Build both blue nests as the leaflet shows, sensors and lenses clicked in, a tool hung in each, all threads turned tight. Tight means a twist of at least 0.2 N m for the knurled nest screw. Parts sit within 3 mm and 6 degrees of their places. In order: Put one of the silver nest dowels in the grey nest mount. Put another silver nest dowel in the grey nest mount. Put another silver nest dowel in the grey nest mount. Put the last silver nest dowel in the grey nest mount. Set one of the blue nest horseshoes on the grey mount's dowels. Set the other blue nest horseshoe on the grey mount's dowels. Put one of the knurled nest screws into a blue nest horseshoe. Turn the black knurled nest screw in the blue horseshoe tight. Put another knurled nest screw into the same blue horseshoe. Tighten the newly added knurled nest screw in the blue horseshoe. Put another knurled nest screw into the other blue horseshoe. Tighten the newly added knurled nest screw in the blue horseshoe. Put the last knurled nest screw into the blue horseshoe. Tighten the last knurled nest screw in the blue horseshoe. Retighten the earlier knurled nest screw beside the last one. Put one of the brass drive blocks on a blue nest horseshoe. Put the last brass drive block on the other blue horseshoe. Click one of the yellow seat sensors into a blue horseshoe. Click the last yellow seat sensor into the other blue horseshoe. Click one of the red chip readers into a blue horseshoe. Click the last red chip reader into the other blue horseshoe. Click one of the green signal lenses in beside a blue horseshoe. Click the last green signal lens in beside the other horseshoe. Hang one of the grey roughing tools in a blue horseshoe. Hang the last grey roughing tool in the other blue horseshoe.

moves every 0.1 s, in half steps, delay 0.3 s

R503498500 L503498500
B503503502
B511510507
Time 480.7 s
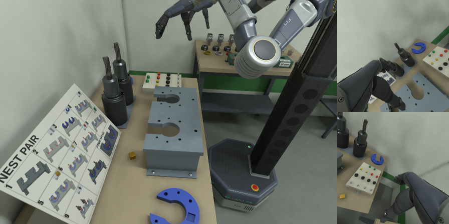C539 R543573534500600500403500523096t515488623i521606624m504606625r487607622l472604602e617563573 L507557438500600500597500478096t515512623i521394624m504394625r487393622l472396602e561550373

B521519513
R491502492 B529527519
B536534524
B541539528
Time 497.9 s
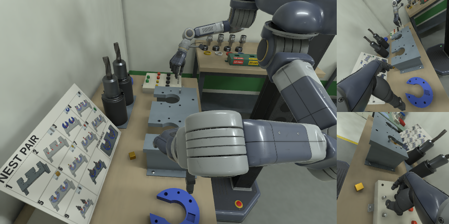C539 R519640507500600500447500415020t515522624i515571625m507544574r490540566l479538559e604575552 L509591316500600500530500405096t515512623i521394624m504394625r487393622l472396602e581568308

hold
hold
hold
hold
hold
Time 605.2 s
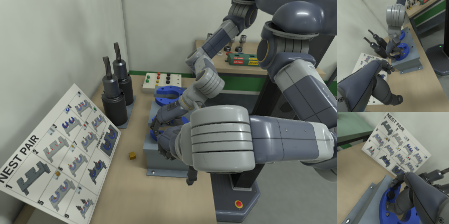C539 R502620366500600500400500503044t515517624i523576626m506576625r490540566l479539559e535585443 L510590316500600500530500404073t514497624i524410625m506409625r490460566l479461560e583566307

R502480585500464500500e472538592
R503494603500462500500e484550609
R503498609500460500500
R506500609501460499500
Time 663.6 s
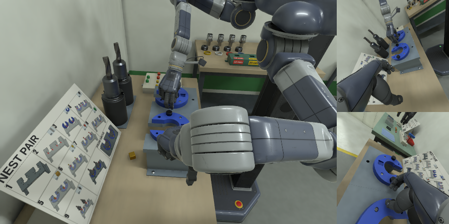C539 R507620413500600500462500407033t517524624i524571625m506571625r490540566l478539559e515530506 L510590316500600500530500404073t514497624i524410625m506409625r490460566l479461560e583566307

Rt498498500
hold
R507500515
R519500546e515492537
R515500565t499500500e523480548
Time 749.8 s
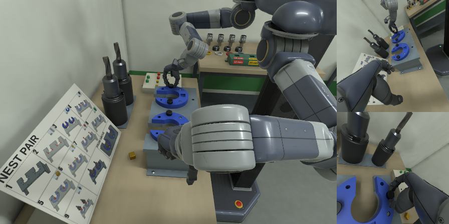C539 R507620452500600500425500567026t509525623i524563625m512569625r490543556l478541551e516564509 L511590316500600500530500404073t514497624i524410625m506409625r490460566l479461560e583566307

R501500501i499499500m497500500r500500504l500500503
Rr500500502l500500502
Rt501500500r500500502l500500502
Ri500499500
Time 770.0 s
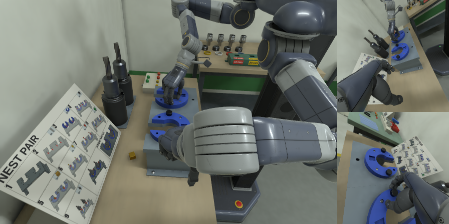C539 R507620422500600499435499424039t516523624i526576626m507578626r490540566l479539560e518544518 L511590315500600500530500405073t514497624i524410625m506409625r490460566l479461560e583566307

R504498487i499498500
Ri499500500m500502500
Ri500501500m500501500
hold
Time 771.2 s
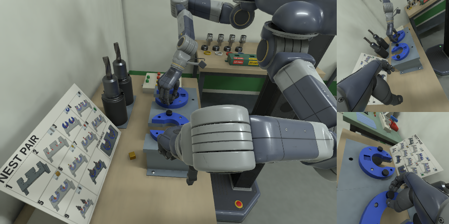C539 R505620419500600500433500425026t515526625i524567625m506566625r490540566l479539560e516545514 L511590316500600500530500404073t514497624i524410625m506409625r490460566l479461560e583566307

Ri500495500m500501500
Rt500507499i499498499m500497499
Rt501520495i498493497m500492496r500501498l500501498
Rt503529490i497488495m499486494r500500497l501500497
Ri498487495r500500497l501500497
Rt503527490i498486495m499485493r500500497l501500497
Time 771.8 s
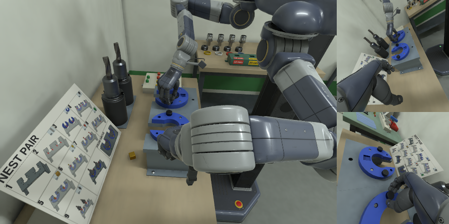C539 R505620419500600500433500425020t515527624i524562625m506561625r490540566l479539559e516545514 L510590316500600500530500404073t514497624i524410625m506409625r490460566l479461560e583566307

Rt503528489i498485494m500485493r500500497
Rt503527490i498485495r500500497l500500498
Rt503526490i498486495m500486494r500500497l500500498
Ri497486495l500500498
Rr500501497l500501498
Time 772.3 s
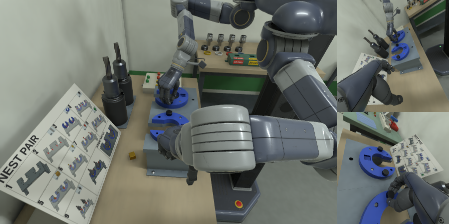C539 R505620419500600500434500425018t515529624i524561625m506561625r490540561l479539555e516545514 L510590316500600500530500404073t514497624i524410625m506409625r490460566l479461560e583566307

R503498500500504500500
R501498501500508500500
R501498501500512500500r499501499l500501499
R501498501500516500500t504529489m499485493
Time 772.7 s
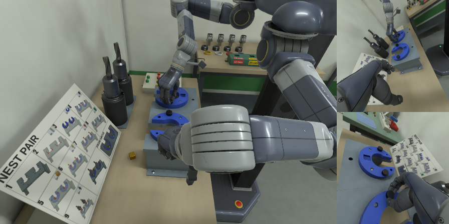C539 R505620419500600500433500426018t515528624i524561625m506560625r490540558l479540553e516545514 L510590316500600500530500404073t514497624i524410625m506409625r490460566l479461560e583566307

R501498501500520500500t505533487i497484494m499484492r500501499l500501499
R503498503500522500500t507536485i497483493m499482491r500501499l500501499
R503498503500520500500t508538483i497482493m498481490
R503498503500514500500r500502499e496502487
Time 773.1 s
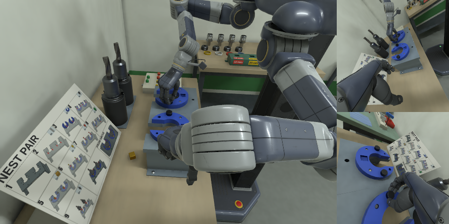C539 R505620419500600500427500431018t513528624i524560625m506560625r490541557l478541552e515547513 L511590316500600500530500404073t514497624i524410625m506409625r490460566l479461560e583566307

R500498503500510500500t510538483i496483493m499480490
Ri495482492m505486493
R500498500
Ri495479491
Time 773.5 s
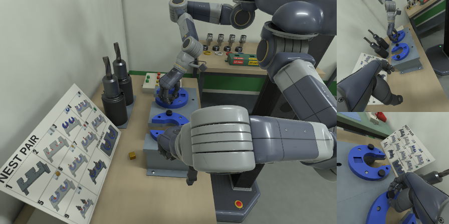C539 R505620419500600500418500443014t512530624i526560625m500556624r490543556l478542551e514549510 L511590316500600500530500404073t514497624i524410625m506409625r490460566l479461560e583566307

hold
Rt503520493i497489496m499493496
Rt499500500i499500500m499500500
Rt500499500i499502500m500502500
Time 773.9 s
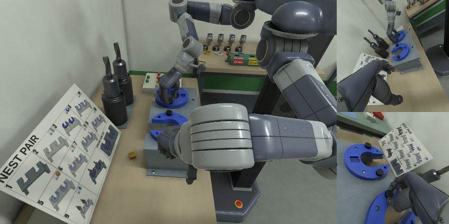C539 R504620420500600500417500444016t515529624i525562626m506557624r490543556l478542551e514549510 L510590316500600500529500404073t514497624i524410625m506409625r490460566l479461560e583566307

Rt500498500i500503500m500503500
Rt501498500i500504500m500504500
Rt501495500i500507500m500510500r500499502l500499501
Rt501488500i500512500m500518500r500496504l501497503
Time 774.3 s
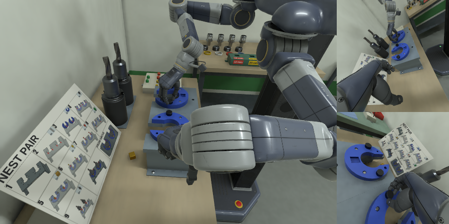C539 R504620420500600500417500444021t514526624i524563626m506559625r490543556l478542551e514549510 L511590316500600500530500404073t514497624i524410625m506409625r490460566l479461560e583566307

Rt500491500i499510500m501515500r500499505l500499504
Rt500496500m500507501r500499503l500499503
Rt500501500r500500506l500501504
Rm500499500l501499504
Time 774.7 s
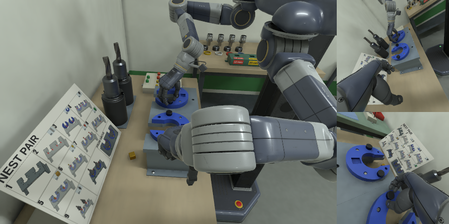C539 R505620419500600500417500444040t515518624i524573626m506573625r490541558l478540553e514549510 L511590316500600500530500404073t514497624i524410625m506409625r490460566l479461560e583566307

Rr500499505l501499504
hold
hold
Rt500505500i500494500m500495500
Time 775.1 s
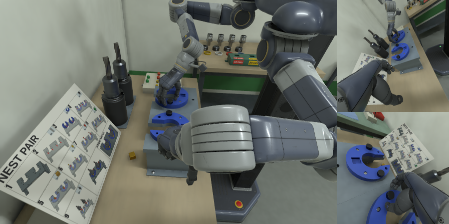C539 R505620419500600500417500444045t515517624i524577626m506576625r490541565l479540558e514549510 L510590316500600500530500404073t514497624i524410625m506409625r490460566l479461560e583566307

R503500503
Rt500505500i500494500
Rt500504500i500494500m500495500
R503498503t500504500i500494500
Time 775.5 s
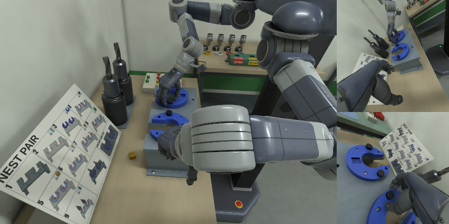C539 R505620419500600500417500444038t515520624i524572626m506573625r490540566l479539559e514549510 L510590316500600500530500404073t514497624i524410625m506409625r490460566l479461560e583566307

Rt500504500i500494500m500495500
Rt500505500i500494500m500495500
Rt500505500i500494500m500495500
Rt500505500i500494500m500495500
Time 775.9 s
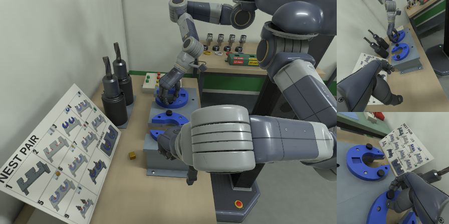C539 R505620419500600500417500444027t515525625i524565626m506568625r490540566l479539559e514549510 L511590316500600500530500404073t514497624i524410625m506409625r490460566l479461560e583566307

Rt500500499i500499499m500495500
Rt500502499i500497499m500499500
Rt501517495i498490496m500494497r500500498l500500499
Rt503530489i497483494m499489494r500500497l500500497
Rt503530489m499488494l501500497
Rt503528490r500500497
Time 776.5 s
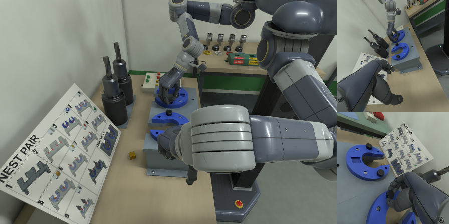C539 R505620419500600500417500444020t515527624i524562626m506562625r490540566l479539559e514549510 L510590316500600500530500404073t514497624i524410625m506409625r490460566l479461560e583566307

Ri497483494r500500497l501501498
Rl500500498
Rr500500497l500500498
Rr500500497l500500498
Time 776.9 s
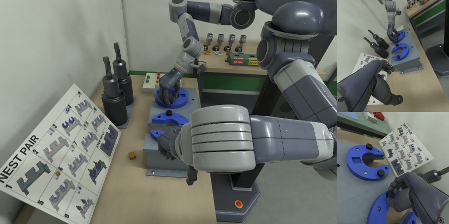C539 R505620419500600500417500444018t515529624i524561626m505561625r491540562l479539556e514549510 L511590316500600500530500404073t514497624i524410625m506409625r490460566l479461560e583566307

hold
R501498501500502500500
R501498501500506500500r499501498l500501498
R501498501500510500500
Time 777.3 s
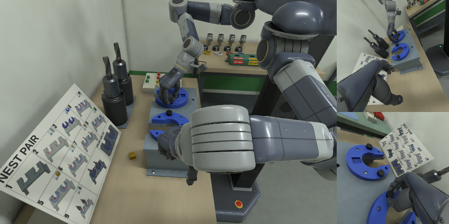C539 R505620419500600500417500444018t515529624i524561626m505561625r491540559l479539553e514549510 L511590316500600500530500404073t514497624i524410625m506409625r490460566l479461560e583566307

R501498501500514500500
R501498501501518501500
R503498503500518503500i497484494r500502499l500501499
R503498503499518501500e495504485
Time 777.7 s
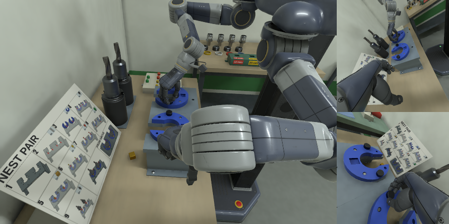C539 R505620419500600500413500450018t514529624i524561626m505561625r490541557l479540551e514550509 L511590316500600500530500404073t514497624i524410625m506409625r490460566l479461560e583566307

R500498503500518500500t507530489i497483494m500488495
R500498503500518500500t508533486i496482492m500486493r500501499
R503498503500518500500t509537484i495481492m500484493
R501498501500518500500t510538482i495480491m500483492
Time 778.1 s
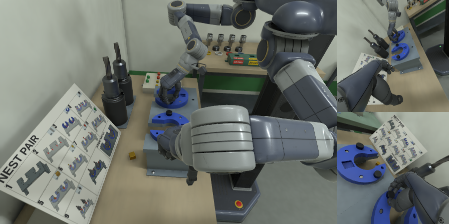C539 R505620419500600500407500463017t512529624i525560626m505561625r490542556l478541551e512552505 L510590316500600500530500404073t514497624i524410625m506409625r490460566l479461560e583566307

R501498504500520500500
R501498504500520500500t513538482
R501498501500518500500e495500476
R501498501500518500500t514538482m497481490
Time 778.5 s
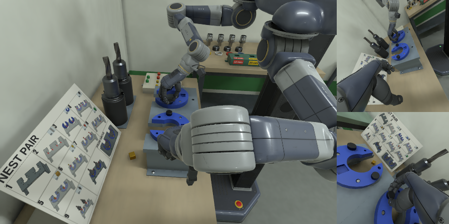C539 R505620419500600499403500476016t510530624i526559625m508562625r490543556l478541550e512554501 L510590316500600500530500404073t514497624i524410625m506409625r490460566l479461560e583566307

R503498503501518499500
R503498503501520499500t516538482
R501498501500520500500
R503498503500520500500t519538482m495480490
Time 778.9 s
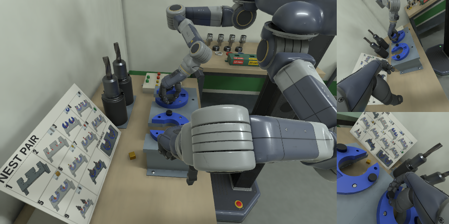C539 R505620419500600500401500489015t508530623i527558625m510563625r490543556l478541550e511555497 L511590316500600500530500404073t514497624i524410625m506409625r490460566l479461560e583566307

R501498504500520500500
R501498504500520500500t521538481i493481491
R499498504500520500500
R499498507501520501500t520537481m503482491e498500479
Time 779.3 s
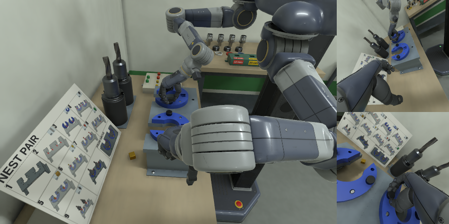C539 R505621419500600500400500503014t508531623i527558625m504562625r490543556l478541550e511557493 L511590316500600500530500404073t514497624i524410625m506409625r490460566l479461560e583566307

R503498506500520500500m503485492
R503500497500516500500m502490495
R501500493500514500500
Rt512539481
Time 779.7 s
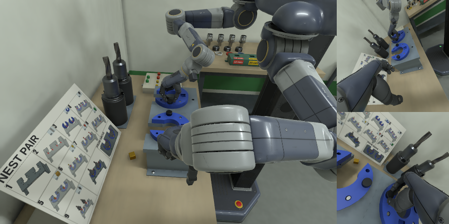C539 R505620421500600500402500517016t515529624i516562626m505557623r490543556l478541550e511558490 L510589317500600500530500404073t514497624i524410625m506409625r490460566l479461560e583566307

R501500493497504500500
hold
hold
Rt507521493i503485495m500495497
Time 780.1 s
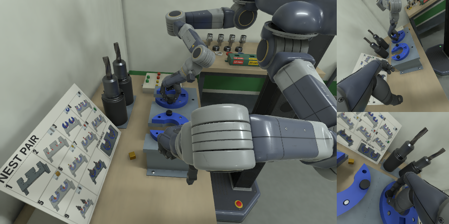C539 R505620421500600501403500523016t515530624i517563626m505557623r490543556l478541550e511559488 L511590316500600500529500404073t514497624i524410625m506409625r490460566l479461560e583566307

Rt501500500i499500500m500499500
Rt500498500i499501500m500501500
Rt501498500i498503500m500503500
Rt502498500i499504500m500504500
Rt502494500i500508500m500509501r500499502l500499501
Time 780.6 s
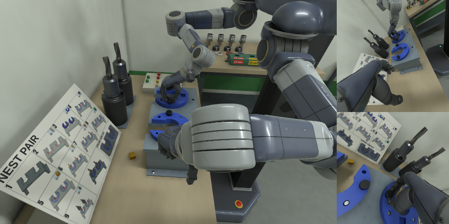C539 R505620420500600501403500524019t513527624i517564626m505558623r490543556l478541550e511559488 L511590316500600500530500404073t514497624i524410625m506409625r490460566l479461560e583566307

Rt501488499i501511499m501517501r500498506l500499503
Rt500491500i503508499m502517501r500499504l501498506
Rt500496500i505504499m501509501r500499503l500500504
Ri504501500m501501501r500499505l500499503
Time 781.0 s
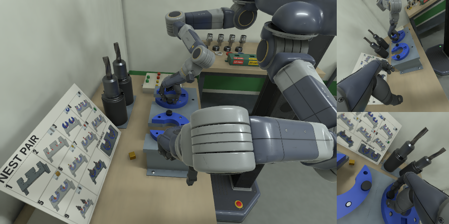C539 R505620419500600500403500524030t515523624i517570626m505565624r490542557l478541551e511559487 L511590316500600500530500404073t514497624i524410625m506409625r490460566l479461560e583566307

Ri504500500l500500502
Rr500500504
Rl501500502
Rr500500501
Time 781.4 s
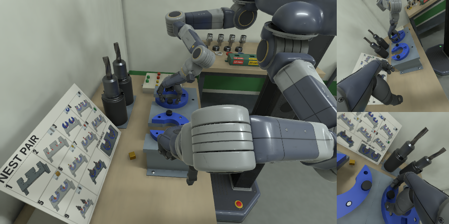C539 R505620419500600500403500524045t515517624i522576625m506577625r490540564l478539556e511559487 L511590316500600500530500404073t514497624i524410625m506409625r490460566l479461560e583566307

Rl500500502
hold
Rl500500501
R501498501500492500500t500505500i500495500m500495500
R501498501500478500500
R501498504500460500500e501480537
R501500504500442500500t500507499i500497500m500497499l500500499
